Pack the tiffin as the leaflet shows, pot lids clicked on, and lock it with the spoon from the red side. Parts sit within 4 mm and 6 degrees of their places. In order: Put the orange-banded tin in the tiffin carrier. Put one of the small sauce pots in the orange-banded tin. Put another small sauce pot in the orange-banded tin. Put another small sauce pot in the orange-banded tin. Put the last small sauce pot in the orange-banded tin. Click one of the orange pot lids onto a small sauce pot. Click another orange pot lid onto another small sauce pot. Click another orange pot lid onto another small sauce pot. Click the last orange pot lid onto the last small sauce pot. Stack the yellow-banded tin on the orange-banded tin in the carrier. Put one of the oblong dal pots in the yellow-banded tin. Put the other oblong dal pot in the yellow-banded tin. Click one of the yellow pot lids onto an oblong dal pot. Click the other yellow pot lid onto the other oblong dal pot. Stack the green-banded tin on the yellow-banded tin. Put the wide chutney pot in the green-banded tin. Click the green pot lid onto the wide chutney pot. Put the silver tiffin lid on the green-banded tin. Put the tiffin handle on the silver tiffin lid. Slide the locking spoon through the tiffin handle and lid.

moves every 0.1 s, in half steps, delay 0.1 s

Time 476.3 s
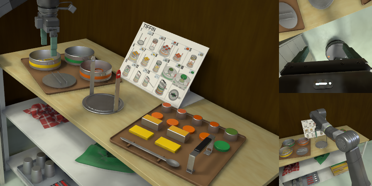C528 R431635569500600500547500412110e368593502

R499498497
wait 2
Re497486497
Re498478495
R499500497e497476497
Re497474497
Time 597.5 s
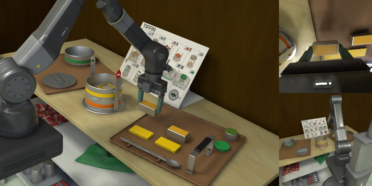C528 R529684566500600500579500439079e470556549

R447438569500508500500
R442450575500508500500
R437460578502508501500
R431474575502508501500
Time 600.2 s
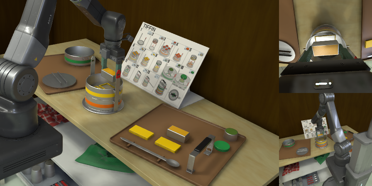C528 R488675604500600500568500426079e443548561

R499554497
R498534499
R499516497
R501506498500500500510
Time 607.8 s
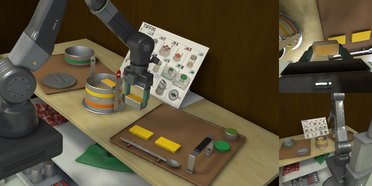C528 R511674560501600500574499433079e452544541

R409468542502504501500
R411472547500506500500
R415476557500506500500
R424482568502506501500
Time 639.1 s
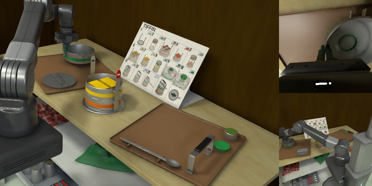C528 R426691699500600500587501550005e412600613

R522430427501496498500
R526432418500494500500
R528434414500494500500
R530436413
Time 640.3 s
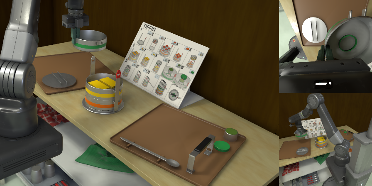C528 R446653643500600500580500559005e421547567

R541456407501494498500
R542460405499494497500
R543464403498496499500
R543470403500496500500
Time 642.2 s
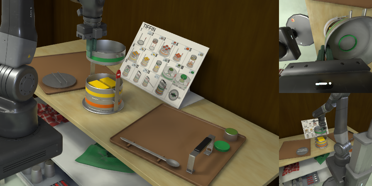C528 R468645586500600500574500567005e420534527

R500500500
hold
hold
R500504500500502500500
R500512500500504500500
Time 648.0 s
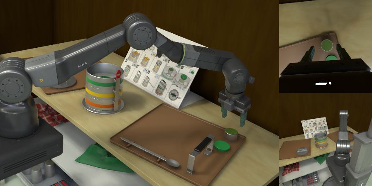C528 R613684549522595521568500426070e511599534

hold
hold
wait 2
R496496500
hold
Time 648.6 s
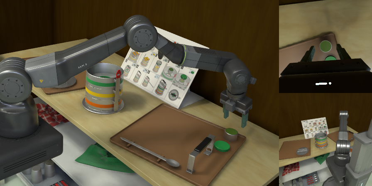C528 R613684548522595521568500426070e511599534

R496496500
hold
hold
hold
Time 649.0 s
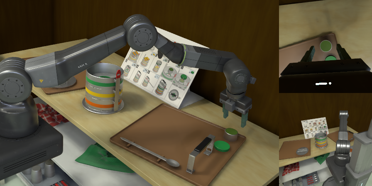C528 R613684548522595521568500426070e511599534

R497510501
R497524501
R497546501
R497562501
R497558501
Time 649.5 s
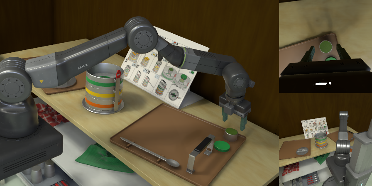C528 R613692549522595521568500426070e513604534

R498538499
R498518499
hold
hold
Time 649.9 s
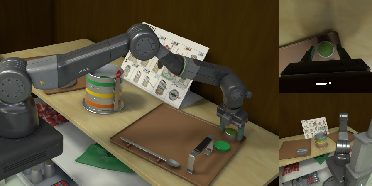C528 R613699549522595521568500426070e514607534

R496496500498502499468
R496498500
R497498501500500500500
hold
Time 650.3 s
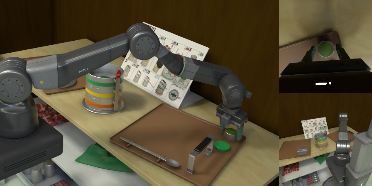C528 R613699549523595520567500426051e514606535

R498498499
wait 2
R496486498
R493472501
R469460513
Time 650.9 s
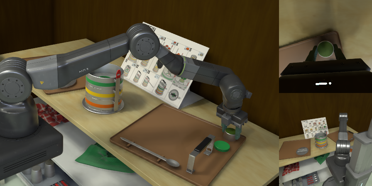C528 R613698549523595521567500426051e513605535

R444454524
R423452533
R411454536
R408456539
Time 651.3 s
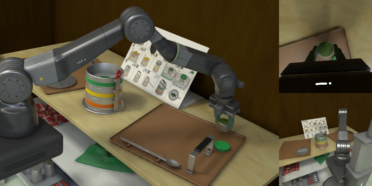C528 R602690553523595521567500426051e506591537

R407456541
R405458540
R405458540
R405460540
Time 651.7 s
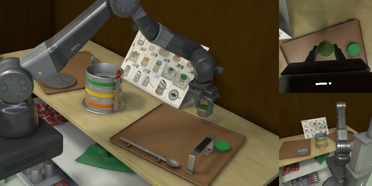C528 R580680563523595520567500426051e489568542

R405460540
R405460540
R405462540
R405464540
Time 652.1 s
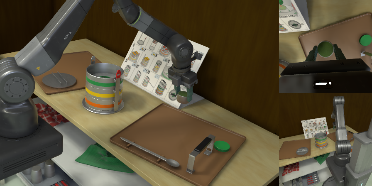C528 R559671573523595520567500426051e473556544

R405464540
R405464540
R405464540
R405466540
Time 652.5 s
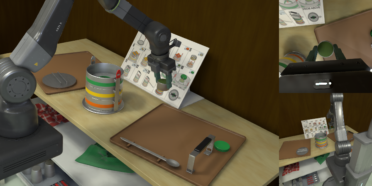C528 R541665581523595520567500426051e461549545

R403468539
R401472539
R401474539
R402476537
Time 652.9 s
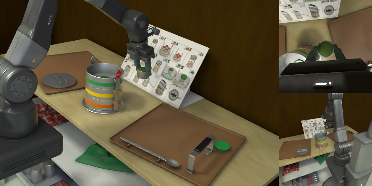C528 R517657591523595520567500426051e442541543

R401480534
R399488529
R400494521
R417500513
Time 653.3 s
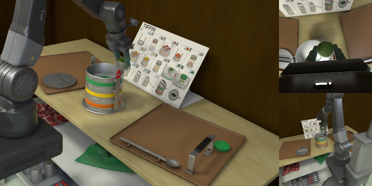C528 R496654598523595520567499426051e430537539

R437504506
R461504501
R481500499
R493500497
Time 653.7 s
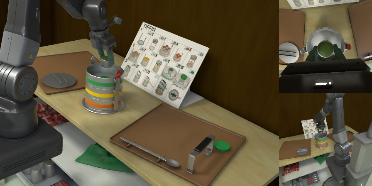C528 R484655600523595520567500426051e426536537

R498500499
hold
hold
hold
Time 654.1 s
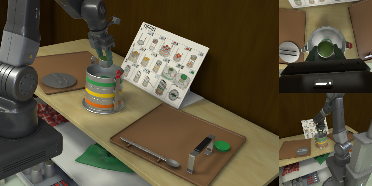C528 R483655600523595520567500426051e426536537

hold
R501500498
R502500496
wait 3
R499516497
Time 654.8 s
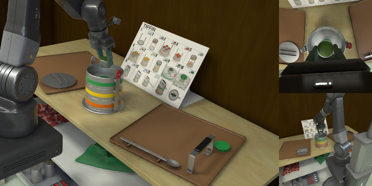C528 R483655600523595520567500426051e426536537

R499534497
R499554497
R499566497
R500556500
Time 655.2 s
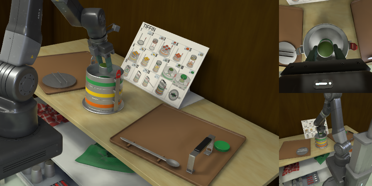C528 R483666599523595520567500426051e430539545

R498536499
R499516497
R499506497501498498510
R501502498
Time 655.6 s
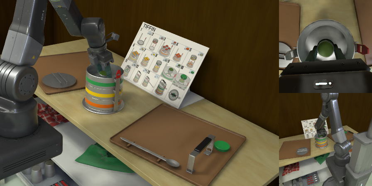C528 R483672599523595521567500426051e432541550

R501500498500500500500
hold
hold
hold
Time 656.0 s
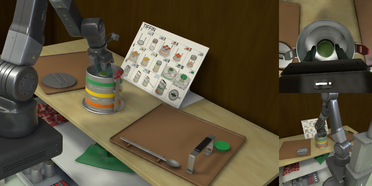C528 R483672599523595521567500426061e433541550

R498482499
R500464500
R513444501
R532434501499500502500
R562448496497500503500
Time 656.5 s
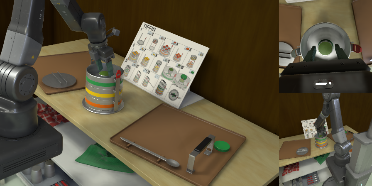C528 R485663600523595521567500426061e430538542

R588472487496500505500
R601496477495500507500
R601506467496500505510
R598514459494500504500
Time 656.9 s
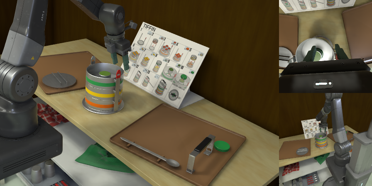C528 R505658596519597518568501426061e440541544

R594518453494500504500
R592520447497502503500
R591522445497502503500
R588524441494500504500
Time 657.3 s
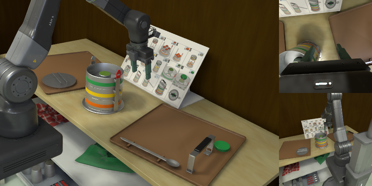C528 R526662585515598515567501426071e455546546

R586524441494500504500
R584524440494500504500
R582524439494500504500
R581526437496500505500
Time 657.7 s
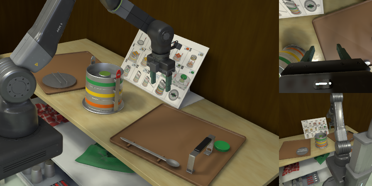C528 R545668572511599510567500426071e470554544

R579526436497500503500
R581526437495500502500
R581526437494500504500
R579528436494500504500
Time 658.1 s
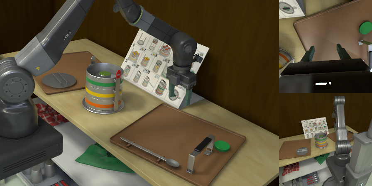C528 R563674558508599507568500426071e485564541

R579528436496500505500
R578528438496502505500
R580528438495502502500
R581526443495500502500
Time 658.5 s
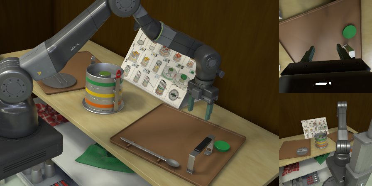C528 R581681543503600504567501426071e499579536

R577526446496500505500
R566522456497500503500
R552516470497500501500
R531506483
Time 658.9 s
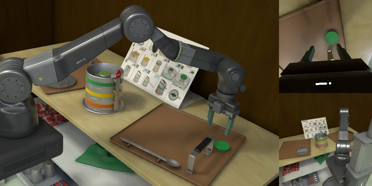C528 R597686533500600501567501426071e511597532

R516504494498500499500
hold
hold
hold
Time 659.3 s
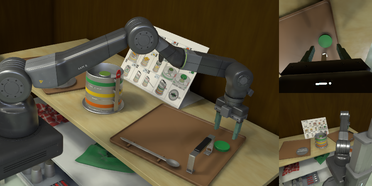C528 R600688531500600500567500426071e512600531

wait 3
R496496500
hold
R497496501
hold
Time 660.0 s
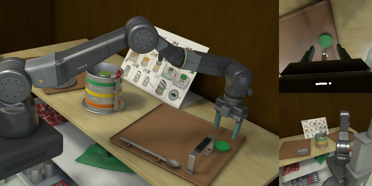C528 R600687531500600500567500426071e512600531

hold
R497510501
R497526501
R497548501
R497560501
